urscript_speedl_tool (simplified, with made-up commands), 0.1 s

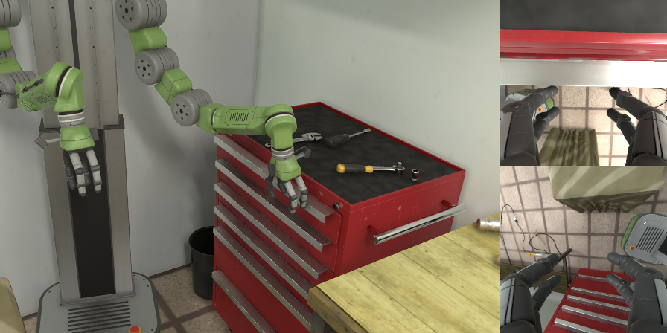R -370 609 1104, 16 97 -20, -52 26 81, 72, tips 18 -45 146, 18 44 147, -18 44 146, -18 -44 147. L 148 715 1272, 18 98 11, 53 0 -85, 77, tips 18 46 147, 18 -47 147, -18 -46 147, -18 46 147. Camera 786, 2 44 90, 100 -6 0

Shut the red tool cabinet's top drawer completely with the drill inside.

right: speedl(in_tool([-0.003, 0.000, 0.000, 0.00, 0.00, 0.00]), a=5)
right: rq_move(108)
right: set_thumb([0.000, 0.000, 0.000])
right: set_index([0.000, 0.000, 0.000])
right: set_middle([0.000, 0.000, 0.000])
right: set_ring([0.000, 0.000, 0.000])
left: speedl(in_tool([-0.064, -0.009, -0.021, 0.00, 0.00, 0.00]), a=5)
left: rq_move(99)
left: set_thumb([0.000, 0.000, 0.000])
left: set_index([0.000, 0.000, 0.000])
left: set_middle([0.000, 0.000, 0.000])
left: set_ring([0.000, 0.000, 0.000])
